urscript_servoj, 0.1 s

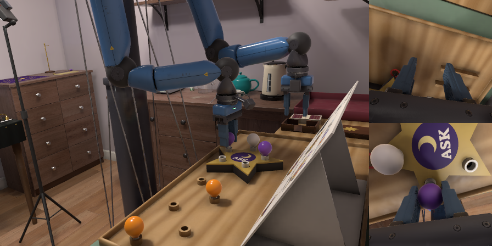R joints -31 -3 97 0 -94 -145, 369 -43 74, 0 0 -100, -8 -100 0, 39. L joints -6 13 87 0 -101 -75, 515 165 129, 0 -1 -100, 99 15 0, 48. Torso joints 831. Base. Camera 821 -860 417, -58 76 -29, 81 59 -7
servoj([-0.5376, -0.0521, 1.6955, 0.0020, -1.6463, -2.5257]) # right
rq_move(150) # right
servoj([-0.1119, 0.2348, 1.5184, 0.0056, -1.7557, -1.3105]) # left
rq_move(125) # left
set_torso([0.831])
set_base([0.000, 0.000, 0.0000])

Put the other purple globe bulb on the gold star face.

servoj([-0.5381, -0.0530, 1.6938, 0.0025, -1.6423, -2.0104]) # right
rq_move(160) # right
